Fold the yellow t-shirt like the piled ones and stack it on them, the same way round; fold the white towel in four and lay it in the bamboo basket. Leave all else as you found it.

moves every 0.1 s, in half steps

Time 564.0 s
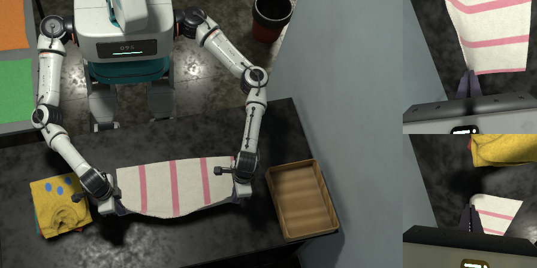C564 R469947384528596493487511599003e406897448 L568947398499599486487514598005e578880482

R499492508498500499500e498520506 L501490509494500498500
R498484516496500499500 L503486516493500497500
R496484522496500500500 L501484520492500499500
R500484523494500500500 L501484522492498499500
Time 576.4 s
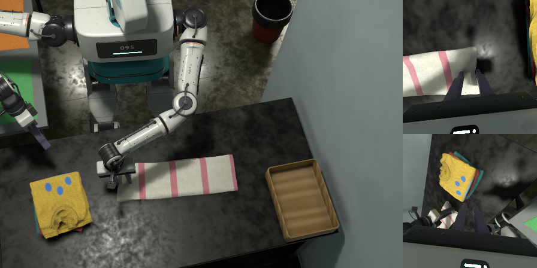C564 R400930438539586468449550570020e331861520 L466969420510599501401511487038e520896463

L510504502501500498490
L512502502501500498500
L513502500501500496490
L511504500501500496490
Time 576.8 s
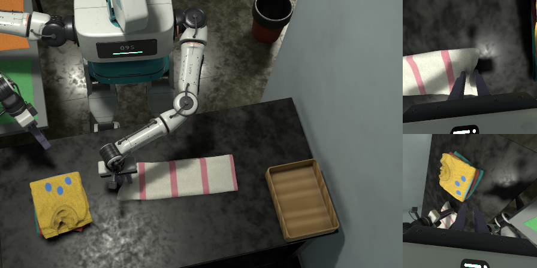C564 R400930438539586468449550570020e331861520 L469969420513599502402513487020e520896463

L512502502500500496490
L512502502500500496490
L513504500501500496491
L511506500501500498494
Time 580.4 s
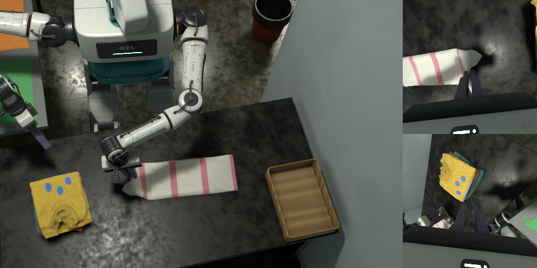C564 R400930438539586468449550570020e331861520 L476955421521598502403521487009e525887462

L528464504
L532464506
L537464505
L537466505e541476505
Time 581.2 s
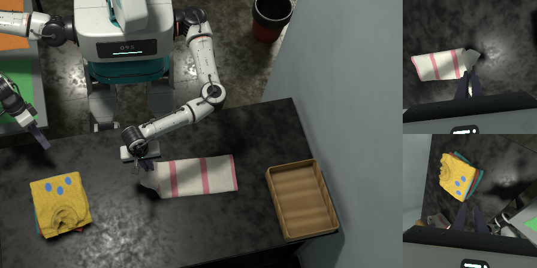C564 R400930438539586468449550570020e331861520 L492939423516599502402516487009e544878463

L548472507499500515500e569494521
L550476508499500515500e571496526
L551478506498498516500
L552480504497498518500
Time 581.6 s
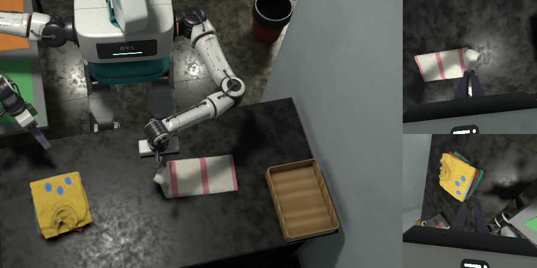C564 R400930438540586468449550570020e331862520 L503933425505600500401505487009e560877469

L555486508499500519500
R500502500 L557488508499500521500
L555492508499500521500
L555498508497500520500
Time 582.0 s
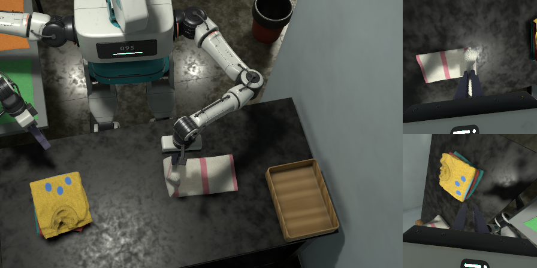C564 R400930438539586468449550570020e331862520 L516931426490599498401490487008e575879479

L555504508497500520500
L557508506499500519500
L555512508499500519500
L551516506497500518500
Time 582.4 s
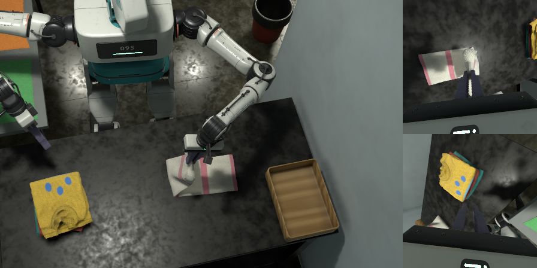C564 R400931438540586468449550570020e331862520 L528932428475597497404475487008e586884490

L551518506496500518500
L549520505497500518500
L547520505498500516500
L543524505498500516500
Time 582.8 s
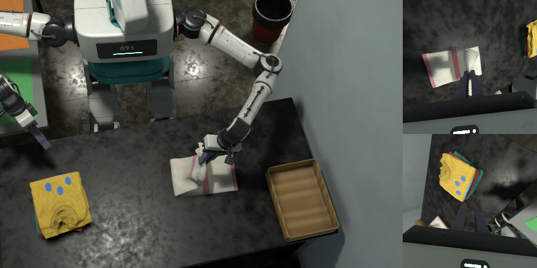C564 R400930438539586468449550570020e331862520 L539937429463593495408462488008e593887501

L540528506498500516500
L538530506497500514500
L537530503498500512500
L533530504498500512500
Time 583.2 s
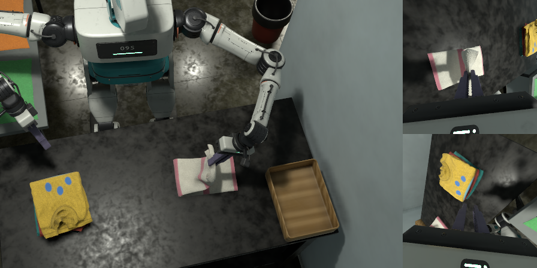C564 R400930438539586468449550570020e331862520 L548943430453588493413452489008e596890508

L530530505500500513500
L526530503498498510500
L525530503498498510500
L522528504498500510500
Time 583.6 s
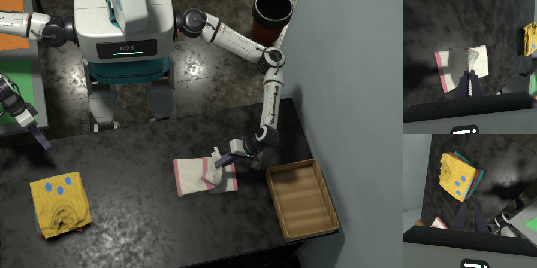C564 R400930438539586468449550570020e331862520 L553949431446584492417446489008e597893511

L520528503499500508500
L518526503500500506500
L515524501500500506500
L508514501
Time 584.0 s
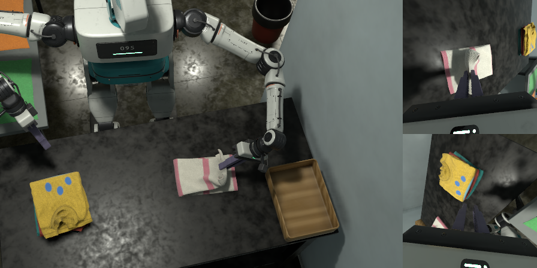C564 R400930438539586468449550570020e331862520 L558956432441580492421440489008e597896512

hold
hold
hold
hold
hold
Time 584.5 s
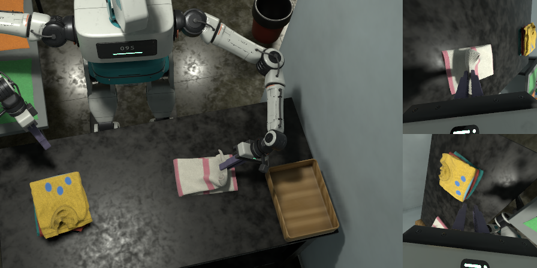C564 R400931438539586468449550570020e331862520 L558956432441580492421440489008e597896512

L504512501499500502500
L507526503499500504500
L509528503500500506500
L509522503500500506510
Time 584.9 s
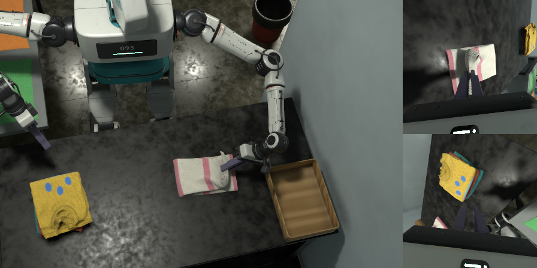C564 R400931438539586468449550570020e331862520 L560961432438578492423438489008e596898512

L506514502
L504504500500500500525
L504500500499500497500
L506498500500500496506
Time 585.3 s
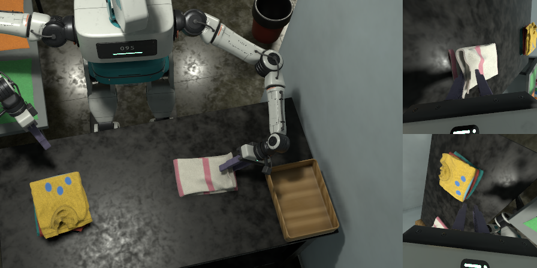C564 R400931438539586468449550570020e331862520 L561962432438578491422438490039e596898512

L512498502501500496500
L518500503501500496500
L526502503500500494500
L533502504501500492500
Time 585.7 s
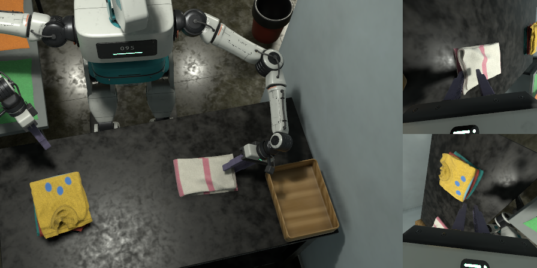C564 R400931438539586468449550570020e331862520 L566962433442581492420441489039e596898512

L537502505502500490500
L538502506502500490500
L540500506502500488500e503484503
L538498506502500488505
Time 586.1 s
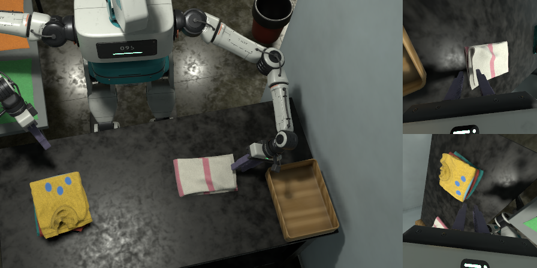C564 R400930438539586467449550570020e331862520 L575962434449585493415448488039e597895512

L535490504501500485500
L528482504503500482515
L516468502503500480500
L504460500502500477515
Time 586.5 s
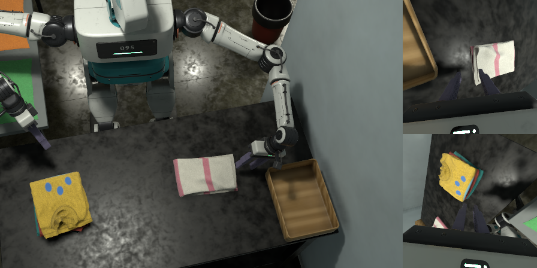C564 R400931438539586468449550570020e331861520 L580957435461592494409461488064e598892513

L485458499502500477500
L472462496503500480500
L480478497502500488500
L492494499501500496500
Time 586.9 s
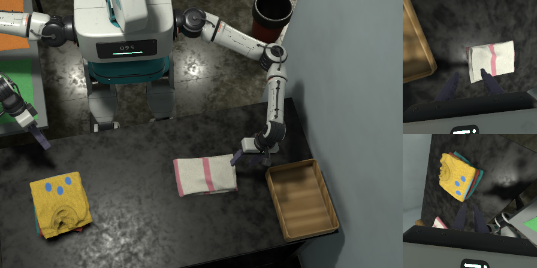C564 R400931438539586468449550570020e331861520 L576950434473596496405473487066e598889512

L500500500
hold
L498498499
L485496499502500494500
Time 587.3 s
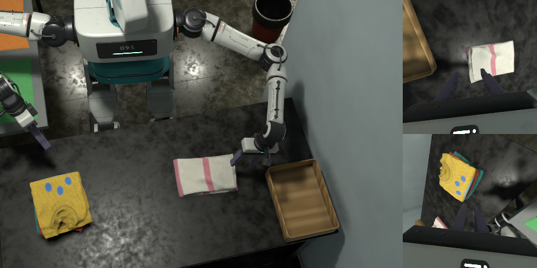C564 R400931438539586468449550570020e331861520 L575950434473596496405473487066e598889512

L474494497502500490500
L465492496502500488500
L462490494502498488500
L456490492502498488500
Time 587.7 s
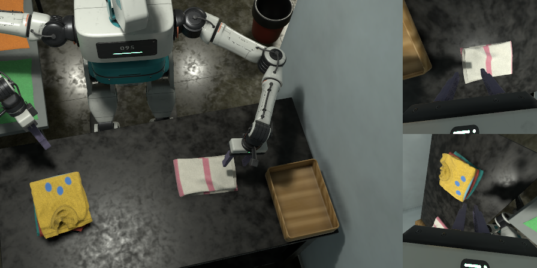C564 R400930438539586468449550570020e331861520 L567948433482598497403482485066e597888508

L452492493502500488500
L447494493502500488500e486492469
L445494492502498488500
L443494492502498490500
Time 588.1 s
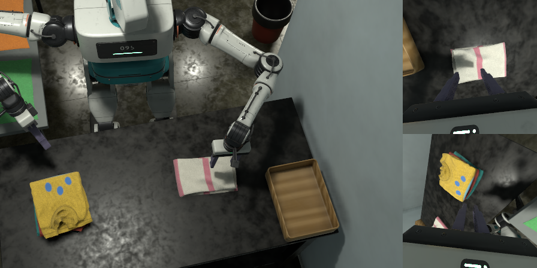C564 R400931438539586468449550570020e331862520 L555947431492600499402492484066e593887501

L441496491502500490500
L440500490502500488500
L440502490502498488500
L441504493502498488500
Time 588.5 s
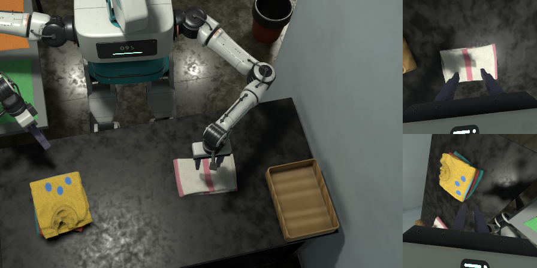C564 R400931438539586468449550570020e331862520 L544947430500600500401500484066e586888491

L443508492500500487503
L443514492500500487500
L445516492502498490500
L452522493502498490500
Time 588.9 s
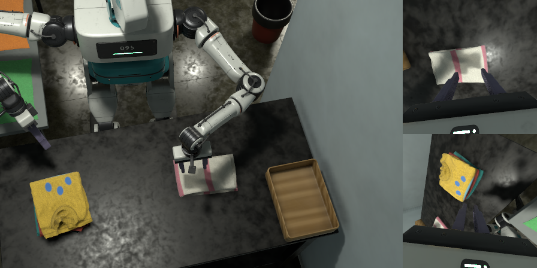C564 R400931438539586468449550570020e331862520 L530950428510599502402510483069e577889481

L458526493502500490500
L466532494501500492500
L474534497502500494500
L482534497501500498500
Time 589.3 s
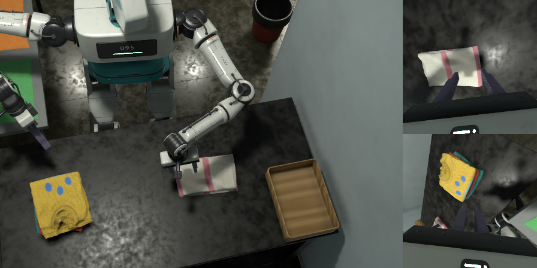C564 R400931438539586468449550570020e331862520 L523957427516599503403517483069e568892475

L490534498e493508497
L496534499
L498532499
L500528500
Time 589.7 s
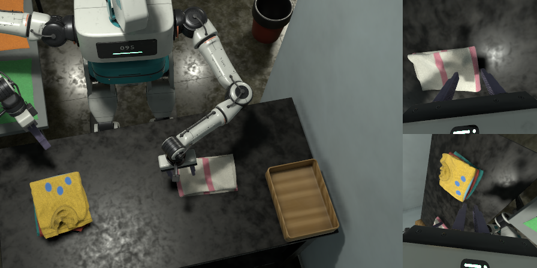C564 R400931438539586468449550570020e331861520 L522964426516599503403516483069e567895475

L500524500
L500520500
L500514500
L500510500
